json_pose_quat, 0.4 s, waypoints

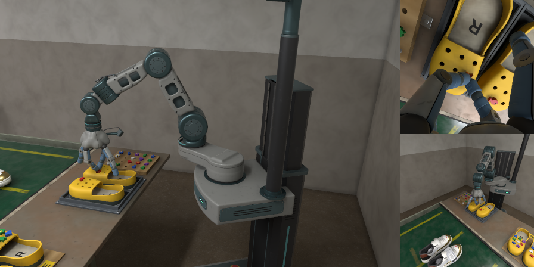R 525 -190 73, 0 0 -100, 71 70 0, 0, tips 0 -6 157, 97 0 156, 0 8 157, -98 0 156. Base. Camera 451 1114 722, -24 -90 -37, -97 25 2
{"arm": {"position": [0.525, -0.190, 0.073], "rotation": [0.000, 0.386, 0.922, 0.001], "gripper": 0.000, "thumb": [0.000, -0.006, 0.157], "index": [0.097, 0.000, 0.156], "middle": [0.000, 0.008, 0.157], "ring": [-0.098, 0.000, 0.156]}, "base": [0.000, 0.000, 0.000]}

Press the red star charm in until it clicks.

{"arm": {"position": [0.494, -0.230, 0.088], "rotation": [-0.002, 0.416, 0.909, 0.000], "gripper": 0.009, "thumb": [0.000, -0.018, 0.157], "index": [0.117, 0.000, 0.144], "middle": [0.000, 0.018, 0.157], "ring": [-0.119, 0.000, 0.143]}}
